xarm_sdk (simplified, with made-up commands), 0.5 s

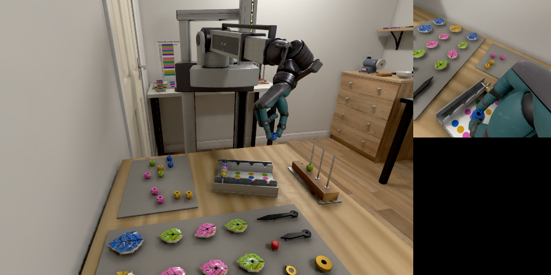R 706 150 146, 35 15 -92, 27 -96 -5, 0, tips 16 36 121, 16 64 122, 7 33 70, -8 29 64, -17 31 56. Camera 1247 -14 372, -92 -3 -40, -2 100 -2
arm.set_servo_cartesian([705.5, 149.9, 145.6, -176.6, -22.2, 14.2])
arm.set_gripper_position(0)
arm.move_thumb(15.6, 36.3, 120.6)
arm.move_index(15.5, 63.6, 122.3)
arm.move_middle(6.8, 32.7, 70.1)
arm.move_ring(-7.7, 29.1, 64.1)
arm.move_little(-17.1, 31.4, 56.3)

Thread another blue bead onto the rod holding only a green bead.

arm.set_servo_cartesian([690.8, 247.4, 156.4, -179.7, -25.2, 8.7])
arm.move_thumb(16.3, 45.0, 117.5)
arm.move_index(16.8, 55.2, 120.6)
arm.move_ring(-7.9, 29.4, 63.1)
arm.move_little(-16.5, 31.2, 57.5)
